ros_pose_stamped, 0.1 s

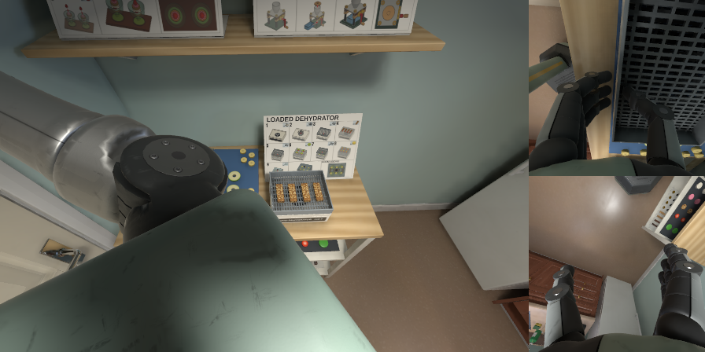R 490 -271 459, 0 0 -100, 0 100 0, 126, tips 0 -75 145, 23 74 147, 0 74 147, -23 74 147. L -29 576 74, 0 0 -100, 51 86 0, 16, tips 0 18 145, 23 -16 147, 0 -16 147, -23 -16 147. Base. Head 58 52. Camera 92 66 783, 33 52 -79, 85 -53 0
right_pose: {position: {x: 0.4896, y: -0.2705, z: 0.4594}, orientation: {x: 0.000, y: -1.000, z: 0.000, w: 0.001}}
right_gripper: {position: 0.1261}
right_thumb: {thumb_x: 0.0000, thumb_y: -0.0753, thumb_z: 0.1451}
right_index: {index_x: 0.0230, index_y: 0.0736, index_z: 0.1467}
right_middle: {middle_x: 0.0000, middle_y: 0.0736, middle_z: 0.1467}
right_ring: {ring_x: -0.0230, ring_y: 0.0736, ring_z: 0.1467}
left_pose: {position: {x: -0.0291, y: 0.5758, z: 0.0741}, orientation: {x: 0.267, y: 0.964, z: -0.001, w: 0.002}}
left_gripper: {position: 0.0158}
left_thumb: {thumb_x: 0.0000, thumb_y: 0.0178, thumb_z: 0.1453}
left_index: {index_x: 0.0230, index_y: -0.0160, index_z: 0.1470}
left_middle: {middle_x: 0.0000, middle_y: -0.0157, middle_z: 0.1466}
left_ring: {ring_x: -0.0230, ring_y: -0.0158, ring_z: 0.1465}
base: {forward: 0.0000, left: 0.0000, turn_left: 0.000}
head: {pan: 1.008, tilt: 0.910}

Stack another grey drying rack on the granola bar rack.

right_pose: {position: {x: 0.4895, y: -0.2713, z: 0.4592}, orientation: {x: 0.000, y: -1.000, z: 0.000, w: 0.001}}
left_pose: {position: {x: -0.0292, y: 0.5760, z: 0.0740}, orientation: {x: 0.267, y: 0.964, z: 0.000, w: 0.002}}
left_gripper: {position: 0.0159}
left_thumb: {thumb_x: 0.0000, thumb_y: 0.0177, thumb_z: 0.1454}
left_index: {index_x: 0.0230, index_y: -0.0156, index_z: 0.1473}
left_middle: {middle_x: 0.0000, middle_y: -0.0165, middle_z: 0.1470}
left_ring: {ring_x: -0.0230, ring_y: -0.0166, ring_z: 0.1469}
